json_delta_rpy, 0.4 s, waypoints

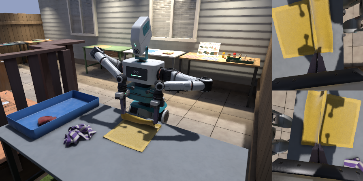R 359 26 84, 8 9 -99, 99 5 9, 3. L 345 290 84, 9 -1 -100, -99 -6 -9, 4. Base. Camera 1315 779 739, -77 -52 -37, -55 83 -1

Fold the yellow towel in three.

{"right": {"position": {"x": 46.3, "y": 2.1, "z": -45.4}, "rotation": {"roll": 1.4, "pitch": -2.3, "yaw": 0.1}, "grip": 0.00}, "left": {"position": {"x": 45.8, "y": 2.5, "z": -44.2}, "rotation": {"roll": -1.2, "pitch": -4.6, "yaw": 0.1}, "grip": 0.00}, "base": {"forward": 0.0, "left": -0.1, "turn_left": 0.0}}
